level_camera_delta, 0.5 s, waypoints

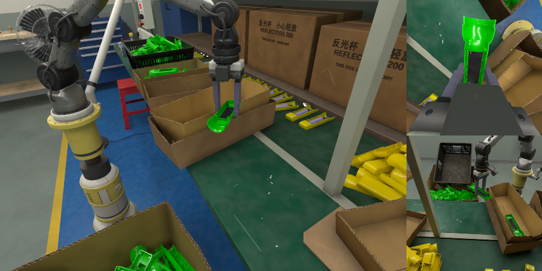R 49 294 582, 1 100 -1, -93 1 37, 42. Camera 481, -3 54 84, 100 6 0

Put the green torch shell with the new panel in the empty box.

R432503613501551500490
